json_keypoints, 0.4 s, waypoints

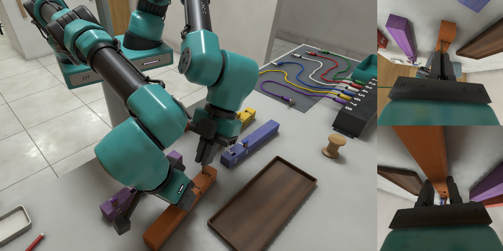R 870 -119 39, 6 45 -89, -89 -37 -25, 31. L 831 -37 80, 21 -44 -87, 92 40 2, 5. Camera 1138 -262 489, -66 39 -64, 50 86 1
{"right": {"points": [862.9, -172.7, 145.8, 893.0, -109.7, 44.9, 847.3, -128.7, 32.3]}, "left": {"points": [806.6, 15.9, 185.0, 842.8, -31.9, 80.3, 819.9, -41.8, 79.9]}}

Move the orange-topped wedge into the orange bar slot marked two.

{"right": {"points": [863.0, -172.0, 139.4, 879.1, -114.5, 34.9, 861.3, -122.0, 29.9]}, "left": {"points": [806.7, 15.4, 181.5, 840.7, -33.3, 76.7, 822.3, -41.2, 76.4]}}
